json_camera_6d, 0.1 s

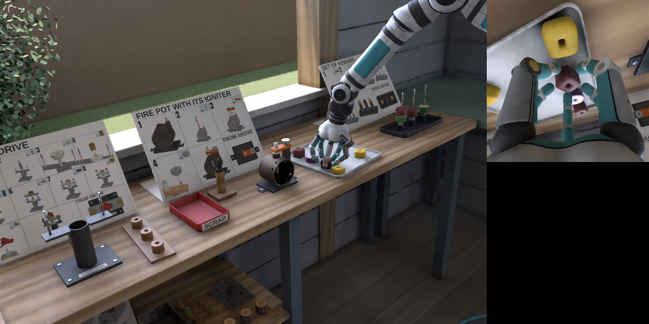R 287 -8 1561, -14 85 51, -82 -39 43, 50, tips 0 -32 147, 32 -10 147, 20 27 146, -20 26 146, -32 -10 146. Base. Camera 665, -7 -92 -40
{"arm": {"position": [0.287, -0.008, 1.561], "rotation": [-0.560, 0.361, -0.746, -0.817, -0.388, 0.426], "gripper": 0.050, "thumb": [0.000, -0.032, 0.147], "index": [0.032, -0.010, 0.147], "middle": [0.020, 0.027, 0.146], "ring": [-0.020, 0.026, 0.146], "little": [-0.032, -0.010, 0.146]}, "base": [0.000, 0.000, 0.000]}

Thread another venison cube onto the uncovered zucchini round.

{"arm": {"position": [0.287, -0.005, 1.562], "rotation": [-0.560, 0.361, -0.745, -0.817, -0.388, 0.426], "gripper": 0.038, "thumb": [0.000, -0.025, 0.147], "index": [0.024, -0.008, 0.147], "middle": [0.016, 0.021, 0.146], "ring": [-0.016, 0.021, 0.146], "little": [-0.025, -0.008, 0.146]}, "base": [0.000, 0.000, 0.000]}
